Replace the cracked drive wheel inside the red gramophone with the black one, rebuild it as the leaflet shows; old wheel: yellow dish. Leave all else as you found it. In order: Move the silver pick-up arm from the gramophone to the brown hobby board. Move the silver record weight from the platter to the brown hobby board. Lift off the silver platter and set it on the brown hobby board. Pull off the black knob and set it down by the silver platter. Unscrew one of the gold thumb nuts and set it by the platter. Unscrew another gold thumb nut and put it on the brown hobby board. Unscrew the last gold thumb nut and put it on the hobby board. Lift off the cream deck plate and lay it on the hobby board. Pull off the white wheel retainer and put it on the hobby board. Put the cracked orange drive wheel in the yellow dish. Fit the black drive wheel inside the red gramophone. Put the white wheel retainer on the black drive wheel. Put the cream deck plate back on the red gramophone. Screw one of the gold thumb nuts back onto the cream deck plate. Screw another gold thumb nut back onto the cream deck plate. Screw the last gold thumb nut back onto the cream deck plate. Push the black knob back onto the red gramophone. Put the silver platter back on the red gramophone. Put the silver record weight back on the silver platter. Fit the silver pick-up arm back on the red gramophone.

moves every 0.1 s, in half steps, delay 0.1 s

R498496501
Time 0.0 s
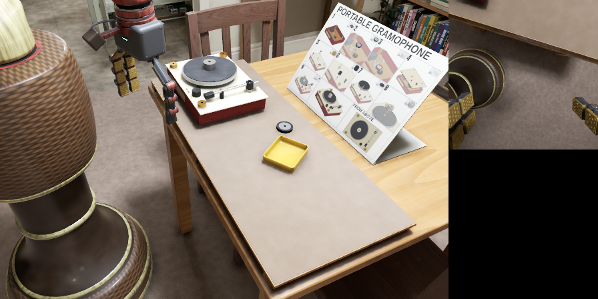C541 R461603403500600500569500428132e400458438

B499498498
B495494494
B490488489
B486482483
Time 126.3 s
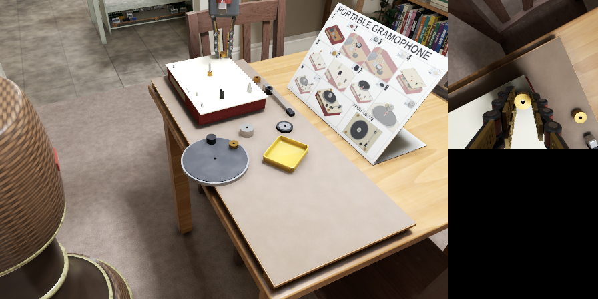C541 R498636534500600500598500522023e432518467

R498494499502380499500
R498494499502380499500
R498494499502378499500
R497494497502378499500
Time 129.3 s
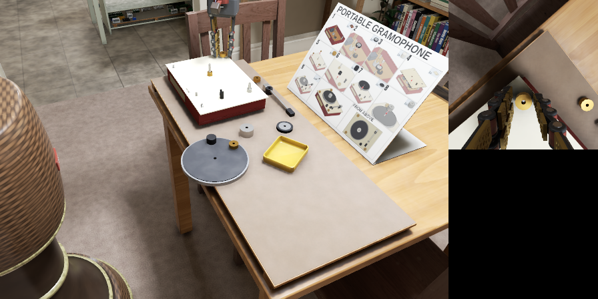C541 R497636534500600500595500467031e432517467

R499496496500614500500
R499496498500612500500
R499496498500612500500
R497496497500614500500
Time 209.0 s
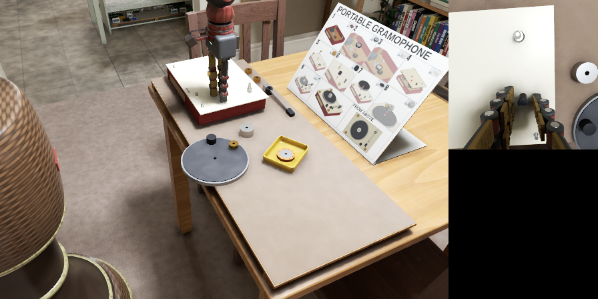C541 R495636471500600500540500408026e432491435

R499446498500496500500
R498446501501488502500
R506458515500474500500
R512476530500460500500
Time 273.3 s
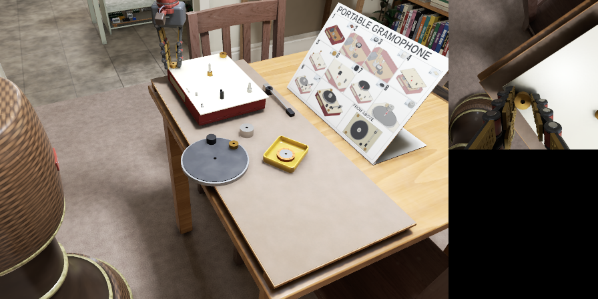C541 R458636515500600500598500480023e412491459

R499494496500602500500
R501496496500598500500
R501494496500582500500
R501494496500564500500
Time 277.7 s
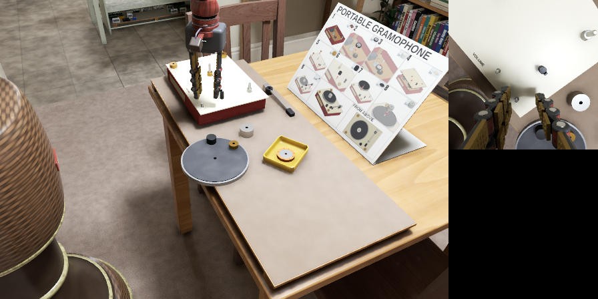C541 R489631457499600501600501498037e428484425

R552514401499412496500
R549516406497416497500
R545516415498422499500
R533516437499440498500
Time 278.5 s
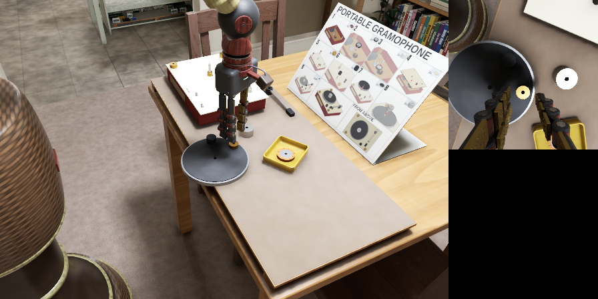C541 R504637430500600501565500576037e437490413

hold
hold
hold
hold
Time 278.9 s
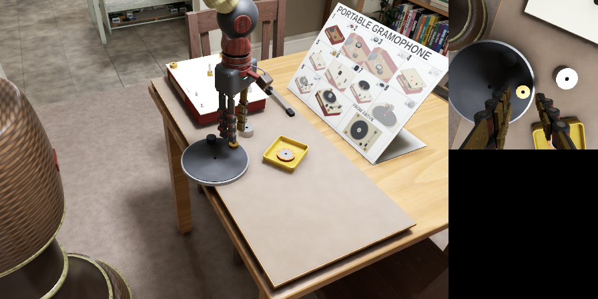C541 R504637430500600500565499576037e437489413

hold
R497496503
hold
hold
hold
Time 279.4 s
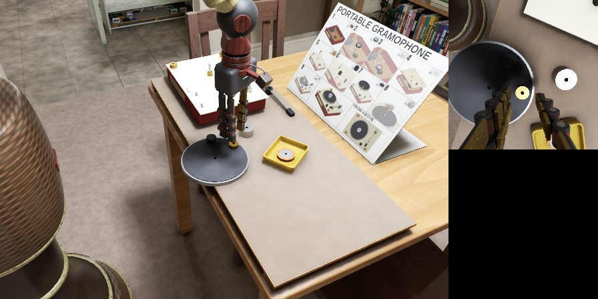C541 R504637430500600500565499576037e437489413

R498512499
R498526501
R498534501
R500528500
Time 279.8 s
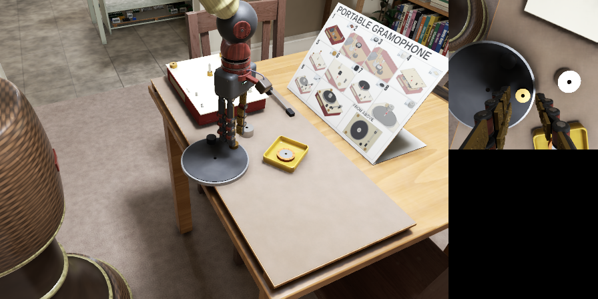C541 R504641430500600500565500576037e438491414

R498524499
R496522499
R496512499
R498502501
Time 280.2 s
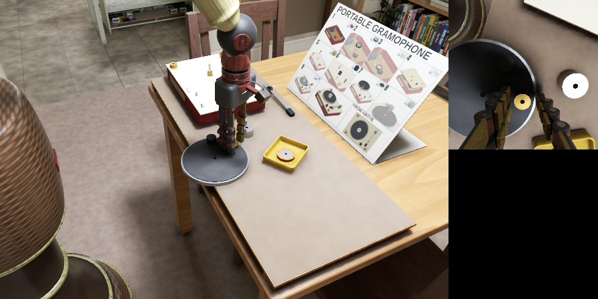C541 R504647430500600500565500576037e441495414

hold
R498496501500500500479
hold
hold
hold
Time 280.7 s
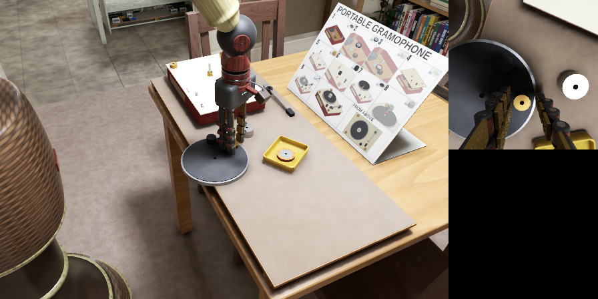C541 R504647430500600500565500576032e441496414

hold
hold
hold
hold
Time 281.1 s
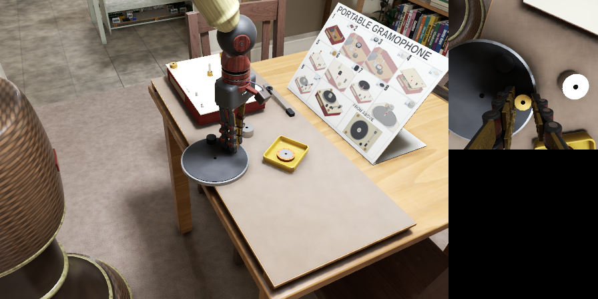C541 R504647430500600500565500576023e441496414

hold
R498496499500500500490
hold
hold
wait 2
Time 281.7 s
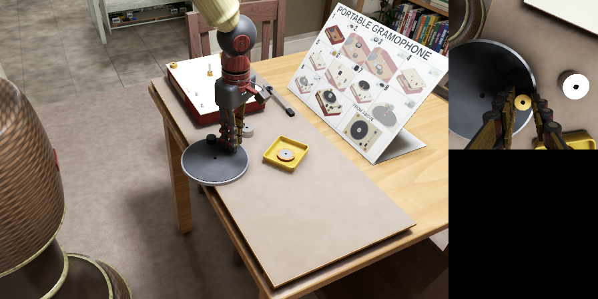C541 R504647430500600500565500576022e441496414

hold
R498482501500498500500
R497466503500492500500
R486452516500480500500
R470450533500466500500
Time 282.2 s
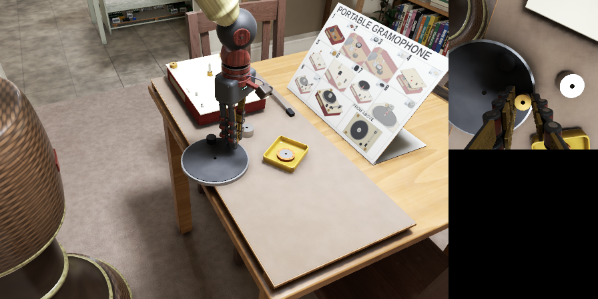C541 R504643431500600500562500578022e440494414

R455454554500452500500
R444460567500446500500
R439466575500444500500
R440468576501444502500
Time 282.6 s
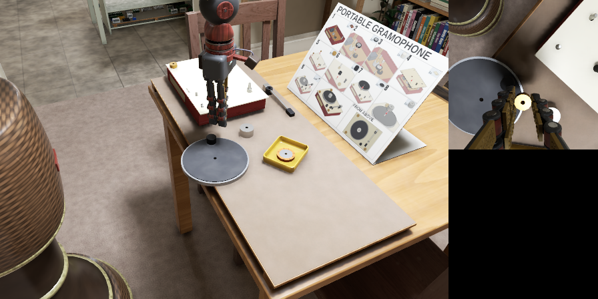C541 R492633445501600500526500597022e429484421

R442470570501446502500
R448472562501452502500
R463478545501464502500
R476484527502476501500
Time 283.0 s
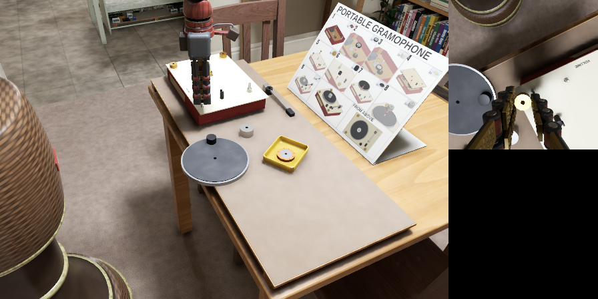C541 R482629457501600499494501600022e423480426

R489490511502488501500
hold
hold
hold
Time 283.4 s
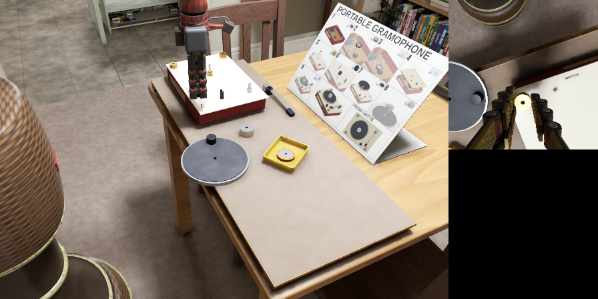C541 R480628460500600500486500599022e420479428

hold
hold
hold
R499496496
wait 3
R506508498
R513520501
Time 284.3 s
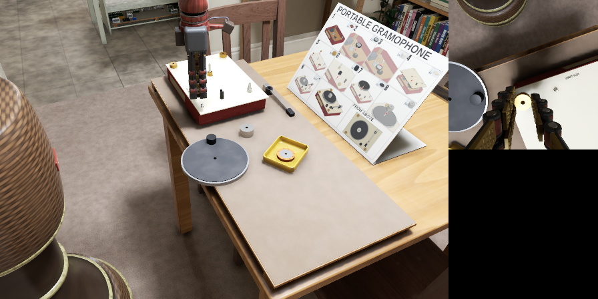C541 R480628460500600500486500599022e420479427

R512526499
R506520498
R501508498
hold
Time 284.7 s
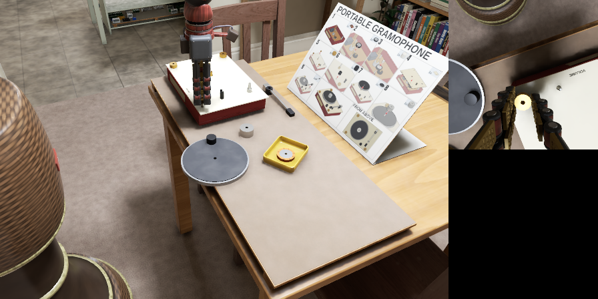C541 R483633460500600500486500599022e424483429

hold
hold
hold
R499500498
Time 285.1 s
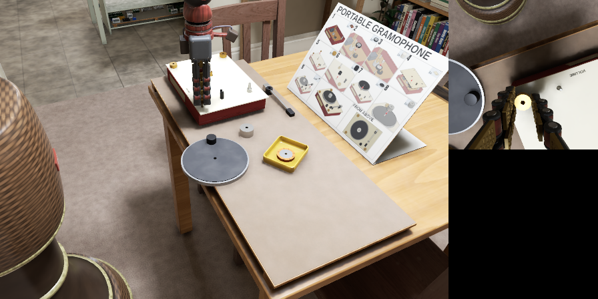C541 R483633460500600500486500599022e424483429

R497502497
R497504497
R499506496
R499506498
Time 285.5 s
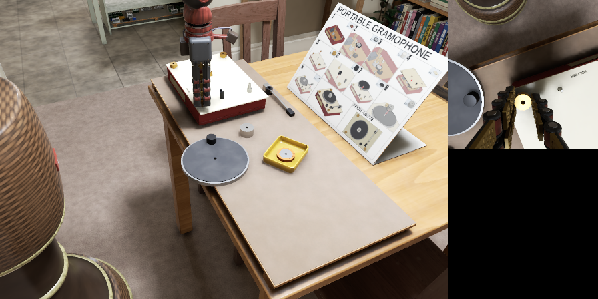C541 R483634460500600500486500599022e424483429

R499508498
hold
R497500497
hold
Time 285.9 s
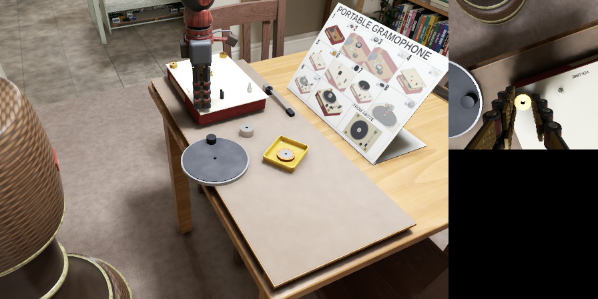C541 R483636460500600500486500599022e425485430

hold
R499498496500548500500
R499498496500598500500
R499498496500618500500
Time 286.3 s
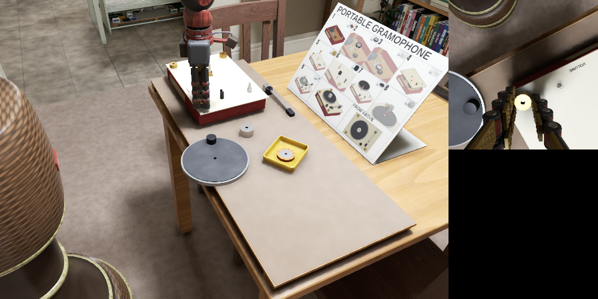C541 R483636460500600500510500600022e425484430

R499498496500618500500
R499498496500618500500
R499498496500618500500
R501498496500620500500
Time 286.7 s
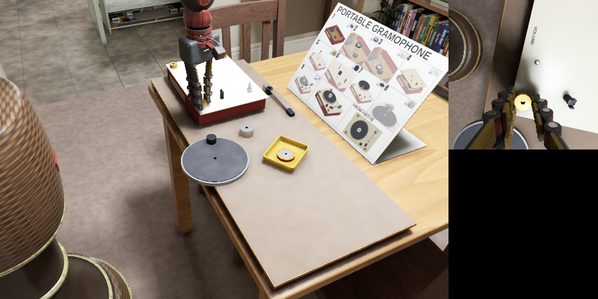C541 R483636460501600500588499548022e425484429

R501498496500620500500
R501498496500618500500
R499498496501618502500
R499498496501620502500
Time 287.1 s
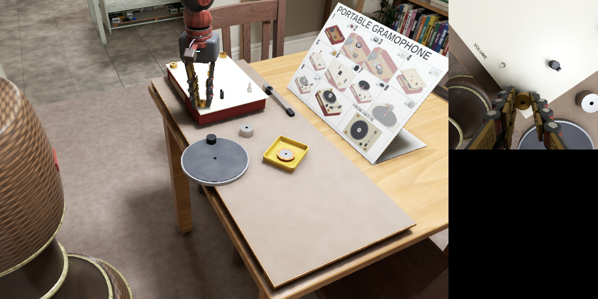C541 R483636460500600500593500463022e425485429

R499498496500620500500
R499498496500618500500
R498498494500618500500
R498498494500618500500
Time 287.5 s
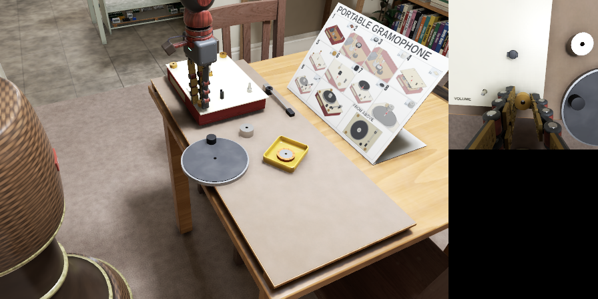C541 R483636460500600500531500405022e425484429

R498498494500618500500
R498498494500620500500
R498498494500620500500
R499498496501618502500
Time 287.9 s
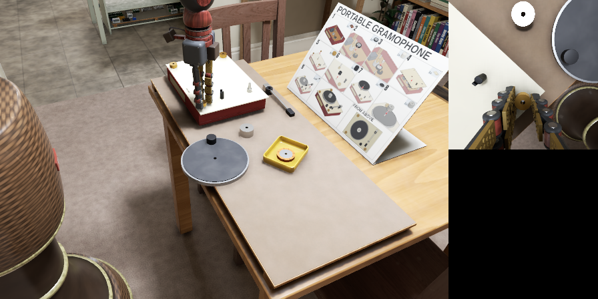C541 R483636460501600500456501410022e425484429

R499498496501618502500
R499498496500618500500
R499498496498618501500
R499498496498618501500
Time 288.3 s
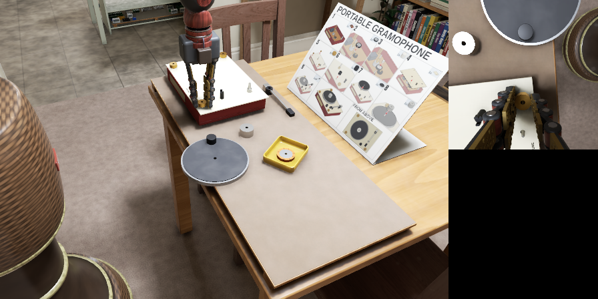C541 R483636460500600501403500475022e425484429

R497498497498620501500
R497498497500620500500
R499498496500610500510
R499498496498570501509
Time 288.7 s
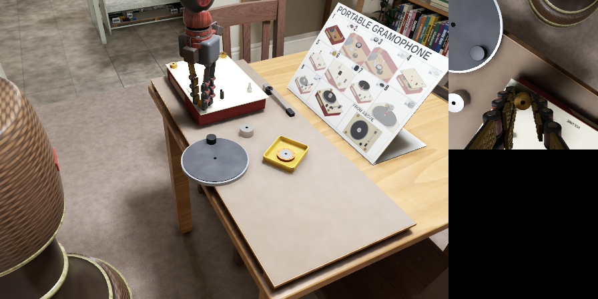C541 R483636460500600501419500558022e425484429

R499498496498526501500
hold
hold
hold
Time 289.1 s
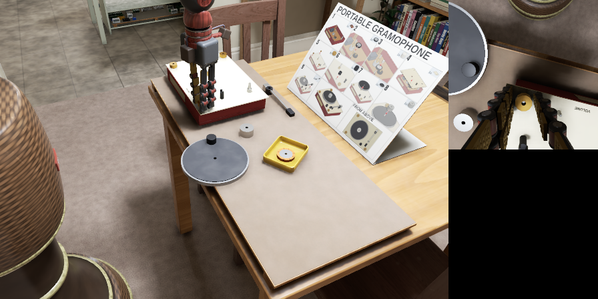C541 R483636460500600500433500574032e426485430

hold
hold
hold
R499496496500452500500
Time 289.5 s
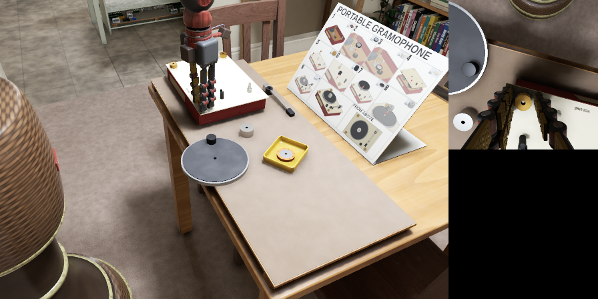C541 R483636460500600500432500574031e425485430

R499496496500402500500
R499496496502380499500
R499496498502380499500
R499498496500380500500
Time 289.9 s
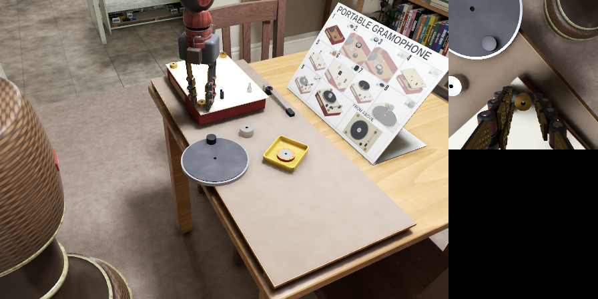C541 R483636460500600500401500515031e425484430

R499498496500380500500
R499498498500380500500
R501496498500380500500
R499496498500380500500
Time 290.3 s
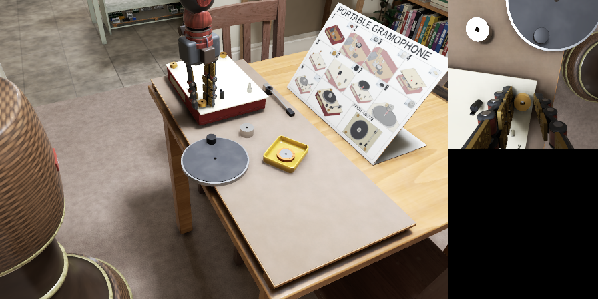C541 R483636460500600500434500425031e425485430

R499496498500380500500
R499496498500380500500
R499496498500380500500
R499498498500380500500
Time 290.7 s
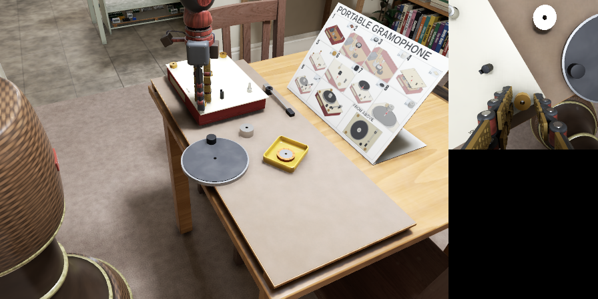C541 R483636460500600500505500400031e425485430

R499498498500380500500
R499496498500380500500
R499496498500380500500
R499496498500380500500
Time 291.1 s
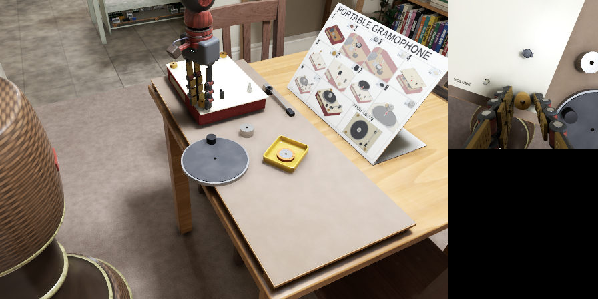C541 R483636460500600500580500440031e426485430

R498498499500380500500
R498496499500380500500
R498496499500380500500
R499496498502380499500
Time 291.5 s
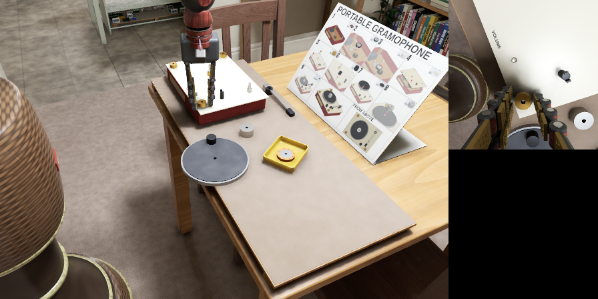C541 R483636460500600500597500525031e426485430

R498498499502380499500
R497498497500380500500
R497496497500378500500
R499496498500378500500
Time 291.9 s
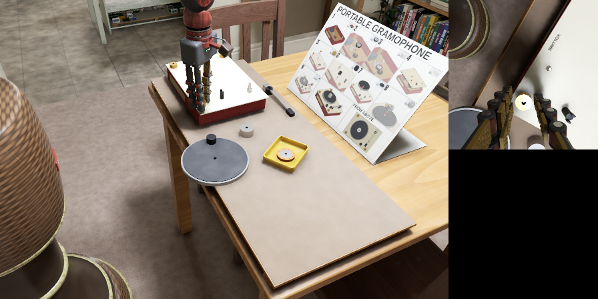C541 R483636460500600500542500591031e425485430

R499496498500388500487
R499496498500430500500
R497496497502474499500
hold
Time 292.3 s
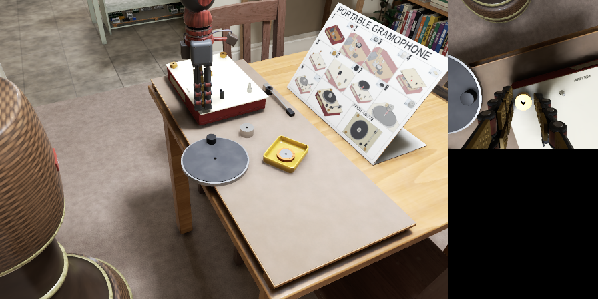C541 R483636460500600500479500598031e425485430

hold
hold
hold
hold
R501498498500508500494
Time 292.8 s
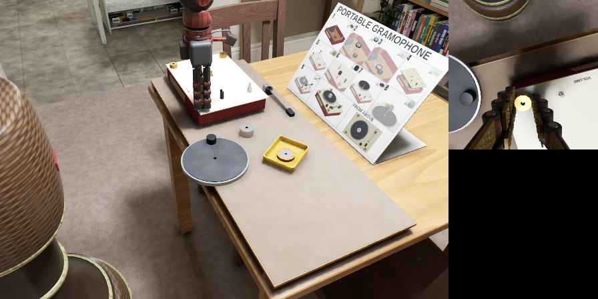C541 R482636460500600500479500598023e425484429

R501498498500548500500
R501498498500594500500
R501498498498616501500
R501498498498622501500
